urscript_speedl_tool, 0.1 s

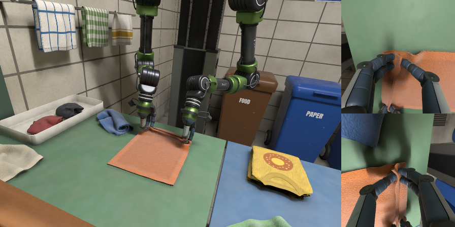R -68 445 788, 12 94 31, 34 -33 88, 3, tips 0 -11 145, 12 8 147, -12 10 147. L 108 444 701, 1 100 4, -36 4 -93, 14, tips 0 16 146, 12 -15 146, -12 -15 147. Base. Camera 1273, 4 43 90, 100 -8 0

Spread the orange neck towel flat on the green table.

speedl(in_tool([0.000, 0.000, 0.000, 0.00, 0.00, 0.00]), a=5) # right
rq_move(255) # right
set_thumb([0.000, 0.000, 0.000]) # right
set_index([0.000, 0.000, 0.000]) # right
set_middle([0.000, 0.000, 0.000]) # right
speedl(in_tool([0.005, -0.003, -0.024, -0.04, -0.01, 0.00]), a=5) # left
rq_move(228) # left
set_thumb([0.000, 0.000, 0.000]) # left
set_index([0.000, 0.000, 0.000]) # left
set_middle([0.000, 0.000, 0.000]) # left
set_base([0.000, 0.000, 0.00])
